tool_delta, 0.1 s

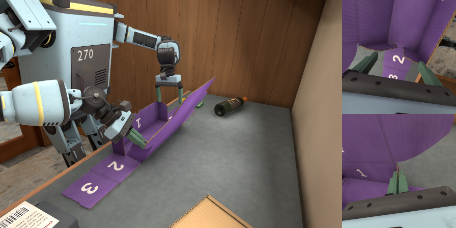R -79 354 546, 71 70 0, -15 15 -98, 2. L 5 325 893, 10 99 -5, -89 11 44, 104. Base. Camera 450, 1 41 91, 100 -3 0

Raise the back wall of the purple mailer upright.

R486491488498522491498 L499500505502500500499 B500500500
